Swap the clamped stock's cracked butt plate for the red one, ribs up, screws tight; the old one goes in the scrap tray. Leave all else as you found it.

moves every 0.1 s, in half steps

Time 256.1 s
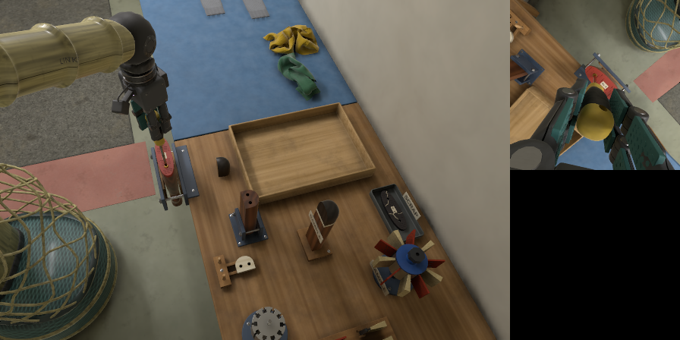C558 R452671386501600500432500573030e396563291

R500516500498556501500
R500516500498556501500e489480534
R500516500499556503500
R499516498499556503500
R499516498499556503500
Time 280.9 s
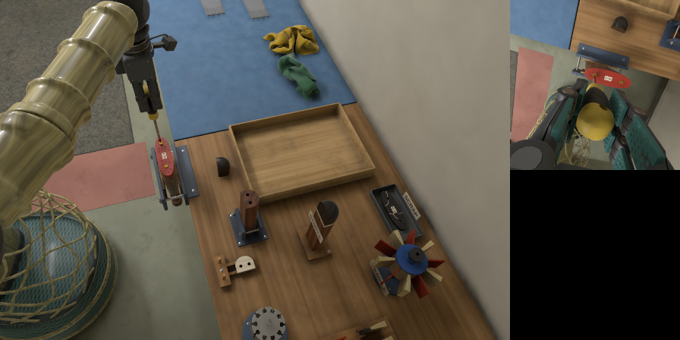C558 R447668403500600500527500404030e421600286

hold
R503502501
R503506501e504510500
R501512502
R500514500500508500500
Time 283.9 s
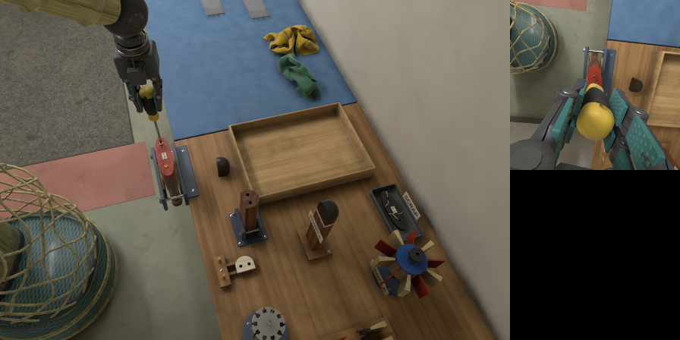C558 R446670403501600502599499510030e372542338

R498514496496506502500
hold
hold
R499500498
R499490498497492503500
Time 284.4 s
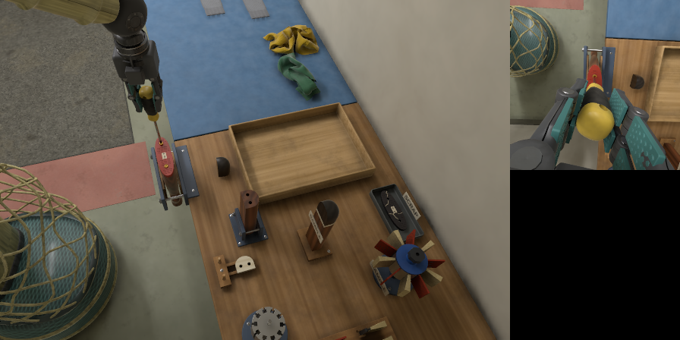C558 R446670403502600500600498504030e371541340

R499488498497450503500
R499492498501406502500e549520425
R502498499501386502500e563532407
R502502499501382502500
R501500502500382500500e564546418
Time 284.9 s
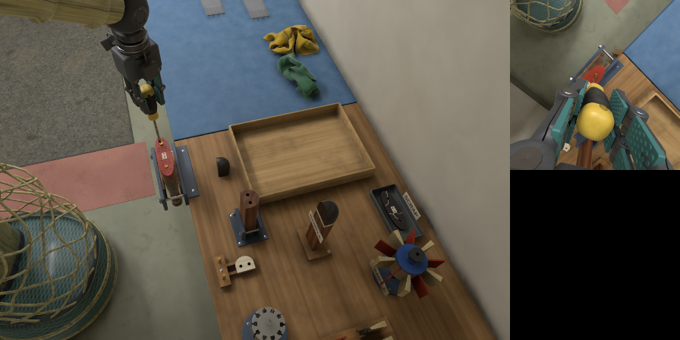C558 R446668403500600500565500576030e383547322

R499500503500382500500
R500500500501382502500e559554431
R502502499501382502500e556560435
R502500499500382500500e553560443
R500500500498382501500
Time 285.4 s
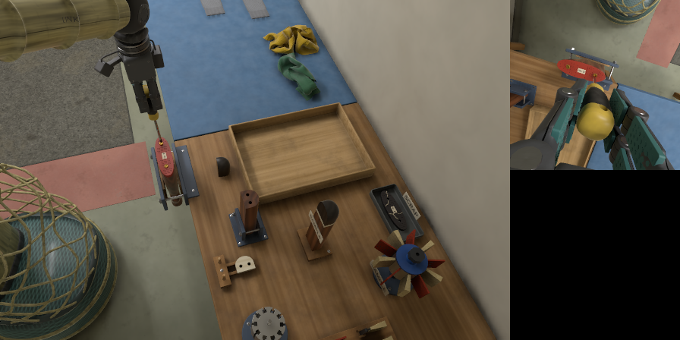C558 R447668403500600500460500592030e399562303

R499500503498384501500e546560457
R499502503501388502500
R500502500501388502500e541558464
R500500500500388500500
R500500500500390500500e532554474
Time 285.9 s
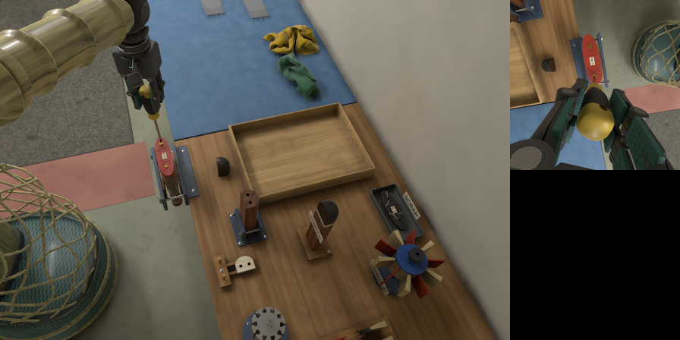C558 R447668403500600500402500518030e410577293

R501502502498390501500
R501502502498392501500e529554482
R500500500501392502500
R500500500501392502500e525548482
R500500500500392500500e523546487
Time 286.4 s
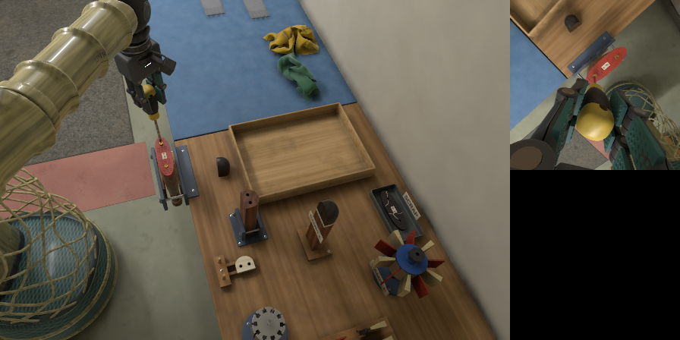C558 R447669402500600500434500425030e417591288

R500500500498394501500e522546490
R498500501498394501500
R499500503500400500500e516538493
R499500503500436500500
hold
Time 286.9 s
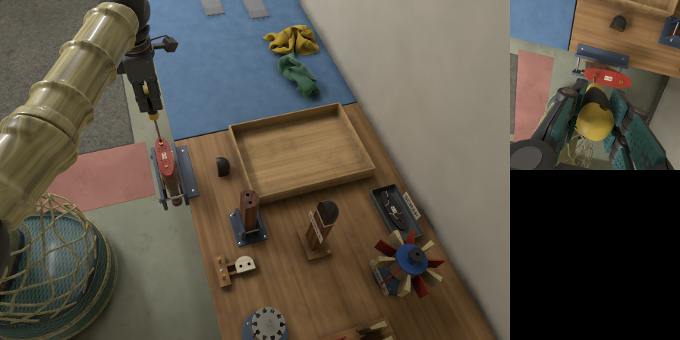C558 R447669403500600500523500403030e422602286

hold
hold
R498502501
R498506501
R498512501
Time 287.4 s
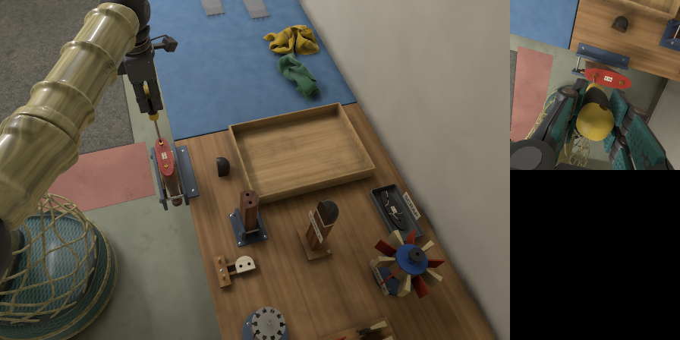C558 R447669403500600500526500404030e422602286

R498514501500506500500
R498510501500542500500e496490502
R498512501501582502500e491478504
R499512503501602502500e486468508
R499512503500608500500e484464509
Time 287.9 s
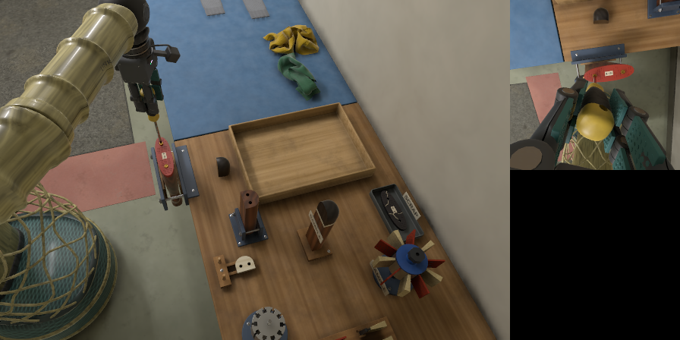C558 R447670403501600500486500401030e420596287

R499512503502610499500e483464510
R500512500503610501500e481462511
R500512500503608501500e480460514
R500512500500608500500e480456518
R499512503500610500500e477454522
